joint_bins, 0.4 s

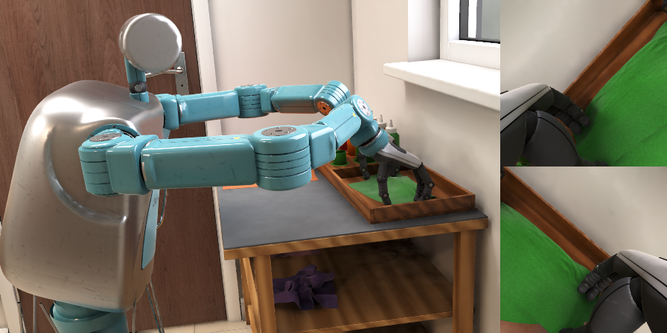R joints 114 22 -89 81 56 -74 66, 724 -96 24, 2 0 -100, 100 -5 2, 50, tips 15 14 124, 21 79 125, 4 79 125. L joints 111 23 -84 79 56 -72 56, 734 100 25, 2 0 -100, -100 5 -2, 50, tips 15 -14 124, 21 -79 125, 4 -79 126. Torso joints 71. Base. Camera 359 -1169 442, 4 96 -28, 99 -7 -9

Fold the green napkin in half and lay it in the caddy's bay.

126 128 127 127 126 130 128 130 128 128 128 128 128 128 128 127 128 126 127 128 126 127 130 128 130 128 128 128 128 128 128 128 128 128 128 128 128 128
